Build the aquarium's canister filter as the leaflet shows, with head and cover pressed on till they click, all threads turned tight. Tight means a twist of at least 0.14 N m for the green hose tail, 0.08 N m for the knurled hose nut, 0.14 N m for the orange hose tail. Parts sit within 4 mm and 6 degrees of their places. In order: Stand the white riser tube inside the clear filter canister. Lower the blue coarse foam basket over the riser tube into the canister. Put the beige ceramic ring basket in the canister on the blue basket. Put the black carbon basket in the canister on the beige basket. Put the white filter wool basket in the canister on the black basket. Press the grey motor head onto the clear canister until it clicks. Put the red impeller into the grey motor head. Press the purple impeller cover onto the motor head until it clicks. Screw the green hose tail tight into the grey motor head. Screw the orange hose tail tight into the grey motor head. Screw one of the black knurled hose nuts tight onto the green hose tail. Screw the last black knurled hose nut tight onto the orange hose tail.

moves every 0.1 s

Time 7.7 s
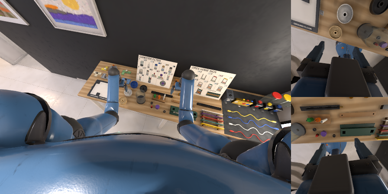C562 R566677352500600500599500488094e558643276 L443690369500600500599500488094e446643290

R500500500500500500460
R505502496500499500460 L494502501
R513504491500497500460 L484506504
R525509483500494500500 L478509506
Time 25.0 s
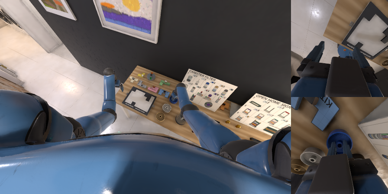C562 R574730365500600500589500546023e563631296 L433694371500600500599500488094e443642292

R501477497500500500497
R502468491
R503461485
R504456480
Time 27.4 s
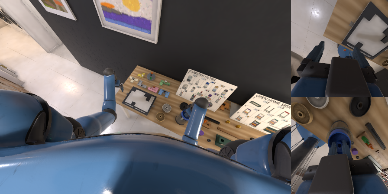C562 R585695312500600500589500545020e554650240 L433694371500600500599500488094e443642292

R500521499
R500527499
R500535499
R500537500
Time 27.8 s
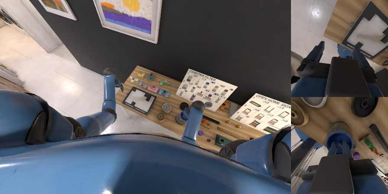C562 R585705312499600500589501545022e554650239 L433694371500600500599500488094e443642293

R500536500500500499508
R500528500
R500519500500500500508
R500510500
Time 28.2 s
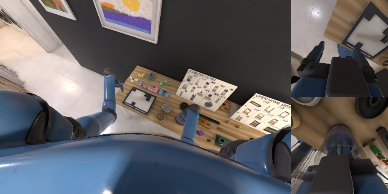C562 R585719312500600500589500545024e554650239 L433694371500600500599500488094e443642292

hold
R500499500501500500508
hold
hold
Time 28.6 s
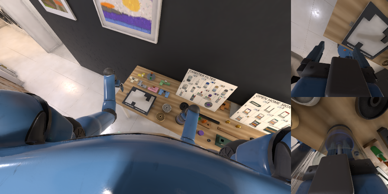C562 R585720312500600500589500545024e554650239 L433694371500600500599500488094e443642292

hold
hold
R500500500500500500510
hold
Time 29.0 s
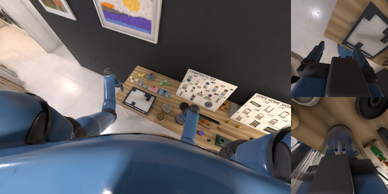C562 R585720312500600500589500545035e554650239 L433694371500600500599500488094e443642292

R500498500
R500490500
R500479500
R500465500
